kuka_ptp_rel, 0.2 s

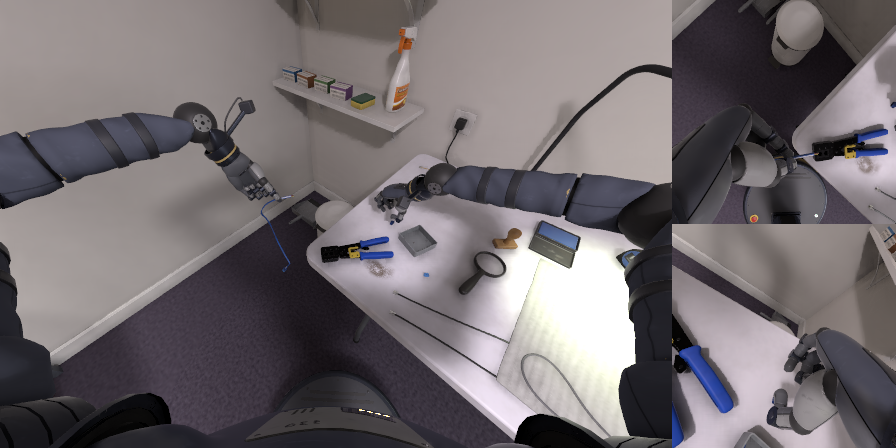R joints 90 40 -111 89 83 -33 12, 610 -140 805, 0 0 -100, 75 66 -1, 12, tips 17 27 107, 18 66 107, 6 44 74, -10 40 66, -21 39 60. L joints 101 51 -105 90 -65 67 -105, 541 171 932, -41 -69 -59, -64 -24 73, 0, tips 16 -41 124, 17 -54 126, 6 -45 62, -10 -43 56, -22 -42 51. Torso joints 614. Base. Head 2 50. Camera 127 3 1322, 65 3 -76, 4 -100 0

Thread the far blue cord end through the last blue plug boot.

R: PTP_REL {A1 -4.56, A2 -0.33, A3 5.10, A4 -8.36, A5 14.94, A6 -2.29, A7 -25.70}
R: GRIP(12.9)
R: SET_thumb({thumb_x 0.6, thumb_y 4.3, thumb_z 1.0})
R: SET_index({index_x -0.7, index_y 1.4, index_z 2.1})
R: SET_little({little_x 0.0, little_y 0.0, little_z 1.0})
